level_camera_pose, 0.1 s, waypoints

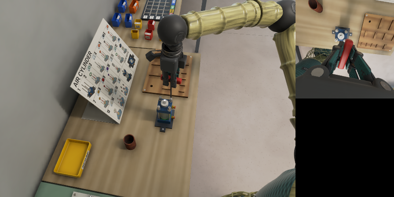R 44 658 529, 0 100 0, 36 0 93, 16. Base. Camera 921, -5 83 56, 100 7 0
R511665382500600500536500593016 B500500500

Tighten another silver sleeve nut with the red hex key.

R511665382500600500485500599000
